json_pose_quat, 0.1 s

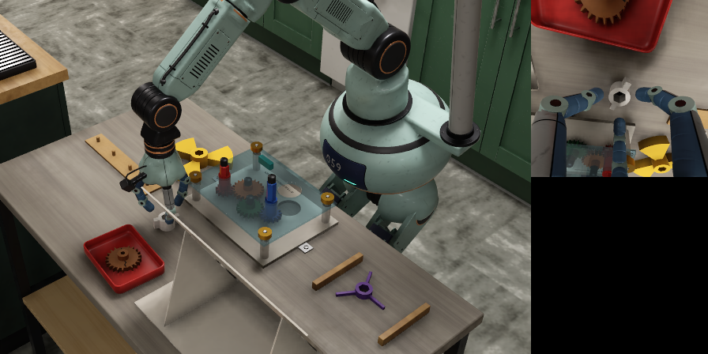R 521 -34 42, -1 0 -100, -37 -93 0, 50, tips 0 -33 146, 28 17 146, -29 17 147. Base. Camera 1171 1030 1115, -51 -59 -63, -77 64 2
{"arm": {"position": [0.521, -0.034, 0.042], "rotation": [0.001, -0.982, 0.189, 0.005], "gripper": 0.050, "thumb": [0.000, -0.033, 0.146], "index": [0.028, 0.017, 0.146], "middle": [-0.029, 0.017, 0.147]}, "base": [0.000, 0.000, 0.000]}

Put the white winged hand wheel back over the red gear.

{"arm": {"position": [0.521, -0.034, 0.028], "rotation": [0.001, -0.983, 0.184, 0.005], "middle": [-0.029, 0.017, 0.146]}}
